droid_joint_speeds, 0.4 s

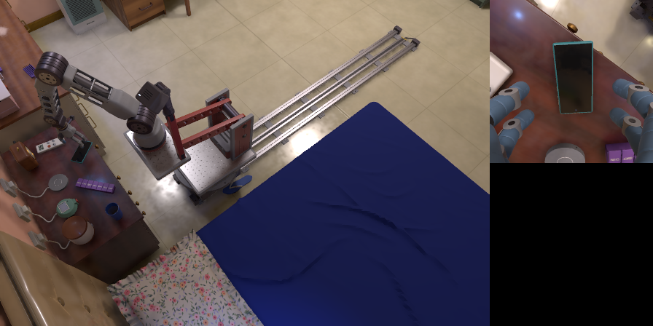R joints 43 40 122 0 19 -169, 635 -315 106, -1 0 -100, -59 81 1, 92, tips 18 -54 147, 18 54 147, -18 54 147, -18 -54 147. Torso joints 341. Base. Camera 549 1072 1819, -30 -36 -88, -79 62 2

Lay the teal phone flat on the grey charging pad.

[0.01, -0.02, 0.03, 0.00, -0.01, -0.01, 0.27, 0.000, 0.000, 0.000, 0.000, 0.000, 0.000, 0.000, 0.000, 0.000, 0.000, 0.000, 0.000, -0.035, 0.000, 0.000, 0.000]
